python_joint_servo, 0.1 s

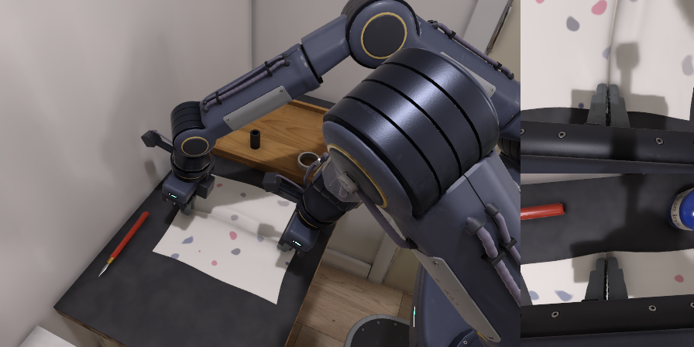R joints -21 68 -4 60 -25 51 36, 631 -14 15, 18 -1 -98, -6 -100 0, 2. L joints -24 49 12 116 -82 35 102, 419 -4 16, 35 -2 -94, -6 -100 0, 2. Torso joints 462. Base. Camera 313 424 667, 24 -65 -73, -93 -36 1
right.servo_j([-0.359, 1.185, -0.072, 1.046, -0.428, 0.898, 0.625])
right.gripper.move(0.002)
left.servo_j([-0.415, 0.858, 0.204, 2.027, -1.439, 0.611, 1.772])
left.gripper.move(0.002)
torso.move(0.462)
base.move(0.000, 0.000, 0.000)

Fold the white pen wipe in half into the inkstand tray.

right.servo_j([-0.362, 1.174, -0.073, 1.053, -0.427, 0.905, 0.624])
right.gripper.move(0.000)
left.servo_j([-0.417, 0.847, 0.211, 2.027, -1.413, 0.626, 1.748])
left.gripper.move(0.000)
